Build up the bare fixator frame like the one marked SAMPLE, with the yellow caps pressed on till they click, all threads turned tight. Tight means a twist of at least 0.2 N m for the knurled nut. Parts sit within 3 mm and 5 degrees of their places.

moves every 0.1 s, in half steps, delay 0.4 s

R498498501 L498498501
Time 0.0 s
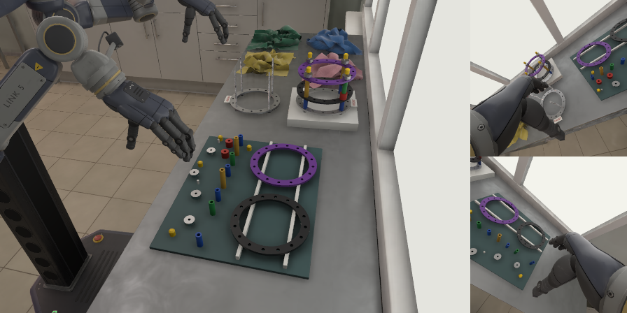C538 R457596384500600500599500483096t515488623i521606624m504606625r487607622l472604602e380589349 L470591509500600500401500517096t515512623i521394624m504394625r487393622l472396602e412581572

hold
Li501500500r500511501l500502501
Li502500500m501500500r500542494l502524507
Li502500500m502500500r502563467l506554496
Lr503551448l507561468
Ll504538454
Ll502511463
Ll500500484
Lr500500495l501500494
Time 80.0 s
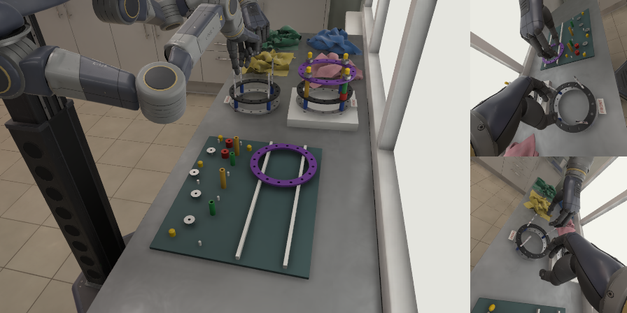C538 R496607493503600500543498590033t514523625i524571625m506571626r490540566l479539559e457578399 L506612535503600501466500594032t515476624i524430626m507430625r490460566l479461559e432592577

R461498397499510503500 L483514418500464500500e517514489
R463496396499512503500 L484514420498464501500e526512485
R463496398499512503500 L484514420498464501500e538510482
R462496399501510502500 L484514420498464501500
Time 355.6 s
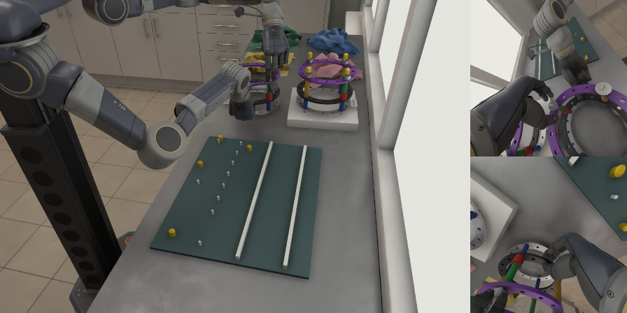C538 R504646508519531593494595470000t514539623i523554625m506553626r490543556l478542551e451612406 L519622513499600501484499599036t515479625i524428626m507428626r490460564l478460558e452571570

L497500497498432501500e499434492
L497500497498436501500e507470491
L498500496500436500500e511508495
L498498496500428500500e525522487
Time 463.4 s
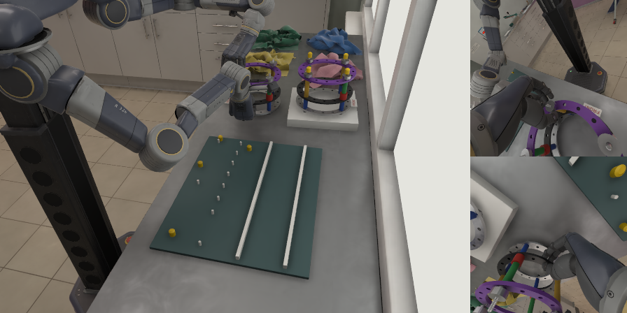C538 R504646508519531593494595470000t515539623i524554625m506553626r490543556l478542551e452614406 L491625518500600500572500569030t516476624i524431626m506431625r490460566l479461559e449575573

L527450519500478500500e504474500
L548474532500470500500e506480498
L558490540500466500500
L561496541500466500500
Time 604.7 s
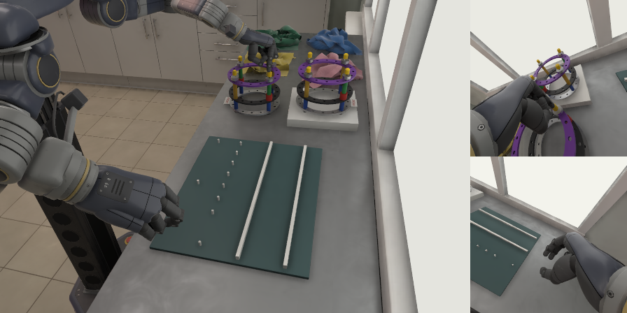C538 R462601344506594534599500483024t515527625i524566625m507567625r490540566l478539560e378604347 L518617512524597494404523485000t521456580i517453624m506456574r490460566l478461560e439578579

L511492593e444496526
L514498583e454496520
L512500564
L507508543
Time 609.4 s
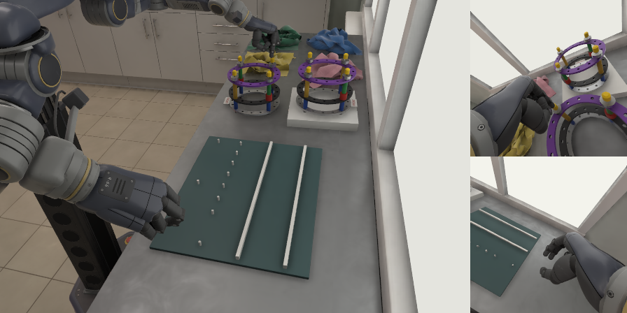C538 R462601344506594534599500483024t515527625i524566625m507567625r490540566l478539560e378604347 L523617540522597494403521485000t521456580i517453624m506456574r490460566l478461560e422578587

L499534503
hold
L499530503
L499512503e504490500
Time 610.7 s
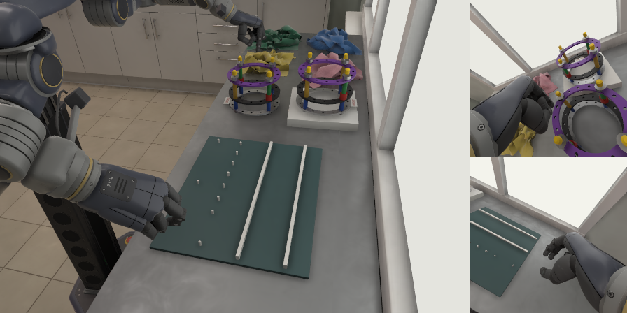C538 R462601345506594534599500483024t515527625i524566625m507567625r490540566l478539560e378604347 L508612543522597494403520485000t521456580i517451625m506456574r490460566l478461560e411575589

L488510503
L494504502
hold
hold
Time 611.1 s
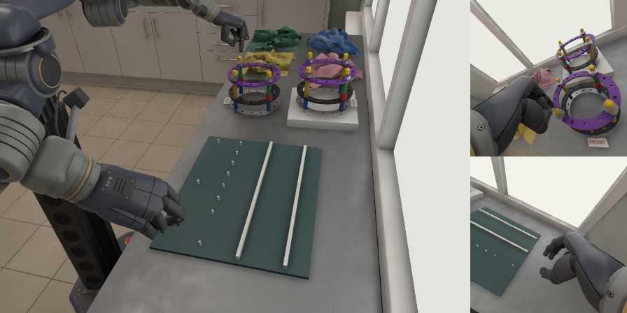C538 R462601345505594534599500483024t515527625i524566625m507567625r490540566l478539560e378604347 L496613545522597494403520485000t521456580i517452624m506456574r490460566l478461560e396575590

L496504500
L494510500
L496512500
L496510500
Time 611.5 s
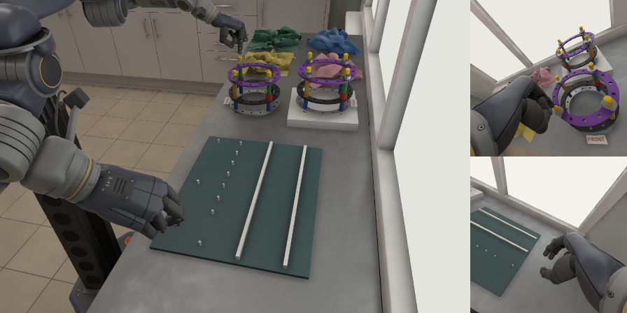C538 R462601345506594534599500483024t515527625i524566625m507567625r490540566l478539560e378604347 L495614545521598494403520485000t521456580i517452625m506456574r490460566l478461560e394576590

L498510501
L498514501
L498520501
L496526502
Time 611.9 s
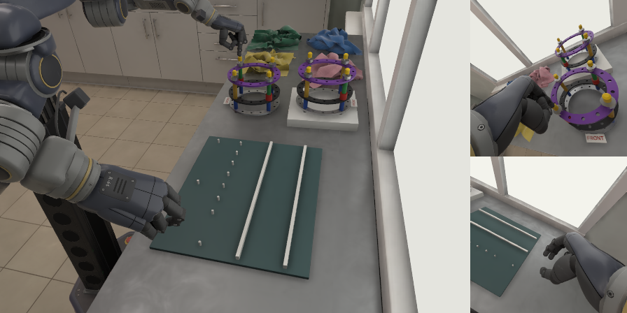C538 R462601345506594534599500483024t515527625i524566625m507567625r490540566l478539560e378604347 L495617545521598494403520485000t521456580i517452625m506456574r490460566l478461560e394578589

L497530503
L499534503
hold
L497534503499500507500i500501500
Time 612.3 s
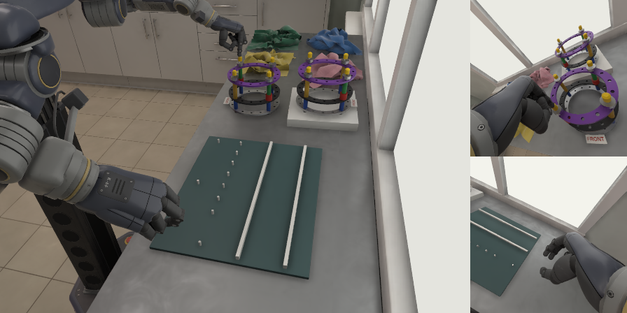C538 R462601344506594534599500483024t515527625i524566625m507567625r490540566l478539560e378604347 L495617545523597494404522485000t521456580i517451625m506456574r490460566l478461560e393579589

L499534503
hold
L499530503
L499518503i500499500
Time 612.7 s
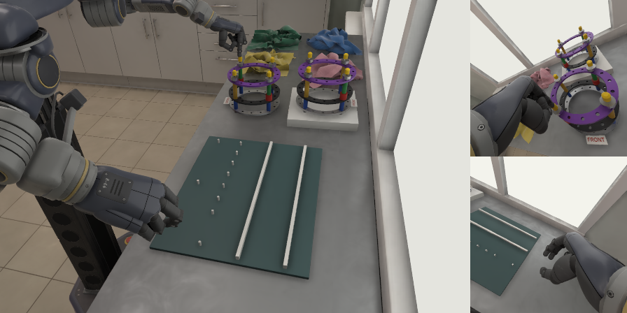C538 R461601344506594534599500483024t515527625i524566625m507567625r490540566l478539560e378604347 L495617545524597495404523485000t521456580i517451625m506456574r490460566l478461560e393580589

L497500503e505482502
L494472507501500508500e505458507
L488442507501502508500i500500501e502440506
L474430511504504514500i500499500
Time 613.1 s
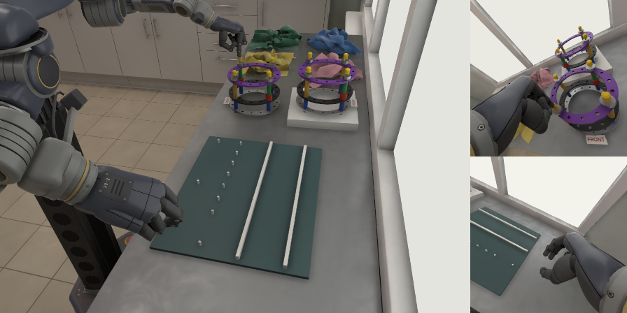C538 R462601344506594534599500483024t515527625i524566625m507567625r490540566l478539560e378604347 L495617545524597494404523485000t521456580i517452625m506456574r490460566l478461560e393580589

L463434516506506519500
L463448516506506519500
L469462513505504517500i500499501
L477476512504502514500
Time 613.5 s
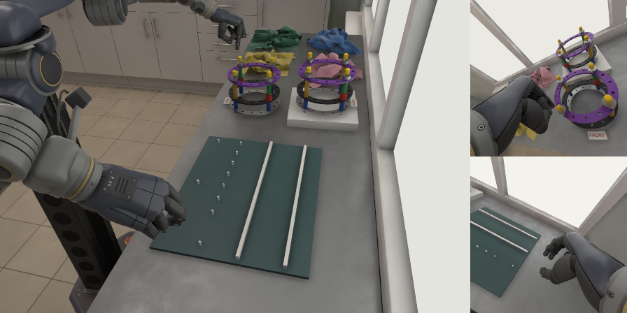C538 R463601345505594534599500483024t515527625i524566625m507567625r490540566l478539560e378604347 L493609546517598495402517486000t521456580i518453624m506456574r490460566l478461560e393572590

L482484510502502510500
L489490505
L494496502501500502500
hold
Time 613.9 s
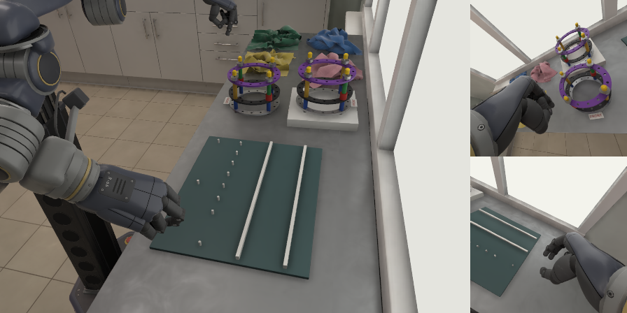C538 R462601345506594534599500483024t515527625i524566625m507567625r490540566l478539560e378604347 L485599549504600499401504490000t521456580i517452625m506456574r490460566l478461560e391559590

hold
hold
Lt500500508i499492502m500500504
Lt498508529i500473504m499495522
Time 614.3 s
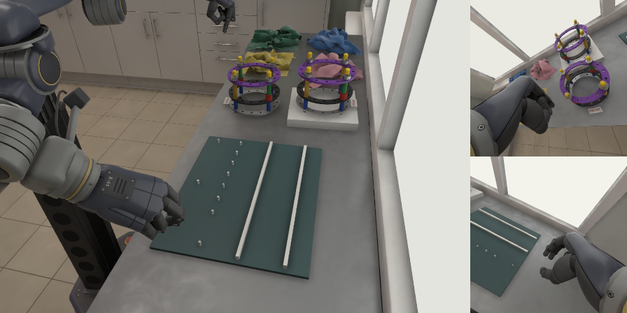C538 R462601345506594534599500483024t515527625i524566625m507567625r490540566l478539560e378604347 L484597550500600500400500491000t521456580i518452625m506456574r490460566l478461560e391557589

Lt496533542i503456502m499472544
Lt495551533i505458499m500446544
Lt497546515i506467496m501448527l501500500
Lt498528501m502463507
Lt499512498m501484500
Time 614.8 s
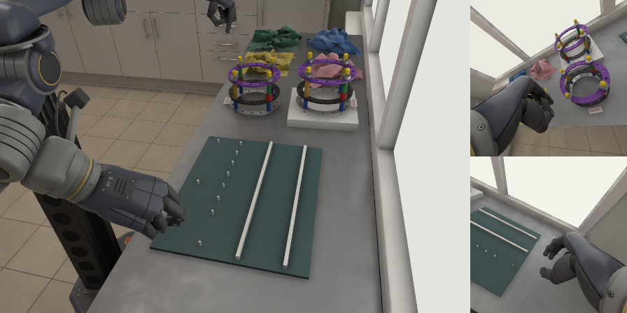C538 R462601345506594534599500483024t515527625i524566625m507567625r490540566l478539560e378604347 L484597550500600500400500491000t520458599i517435628m506455589r490460566l478461560e391557589

hold
hold
hold
hold
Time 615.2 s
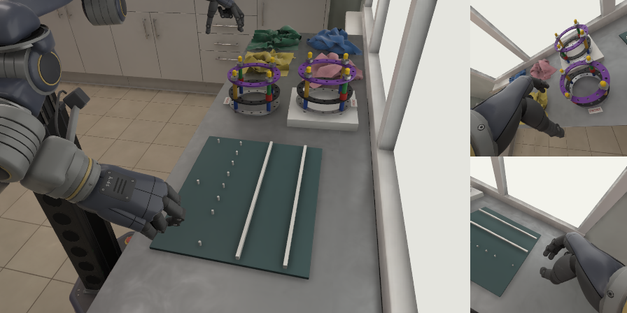C538 R462601345506594534599500483024t515527625i524566625m507567625r490540566l478539560e378604347 L484597550500600500400500491096t515510624i523395624m506398626r490460566l479461560e391557589

hold
hold
hold
hold
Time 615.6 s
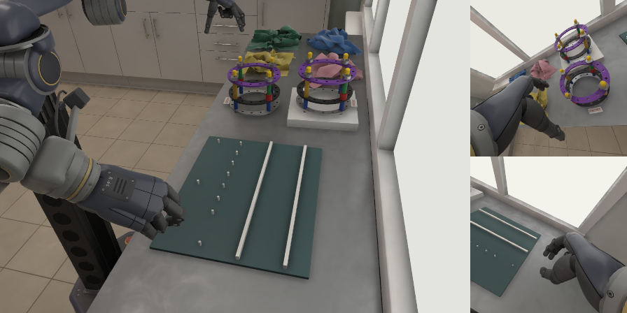C538 R462601345506594534599500483024t515527625i524566625m507567625r490540566l478539560e378604347 L484597550500600500400500491096t515512623i523394624m506394625r490460566l479461560e391557589

hold
hold
hold
hold
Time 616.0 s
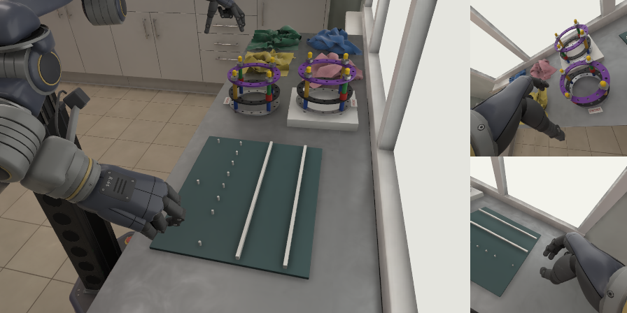C538 R462601345506594534599500483024t515527625i524566625m507567625r490540566l478539560e378604347 L484597550500600500400500491096t515512623i523394624m506394625r490460566l479461560e391557589

hold
hold
hold
hold
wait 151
done
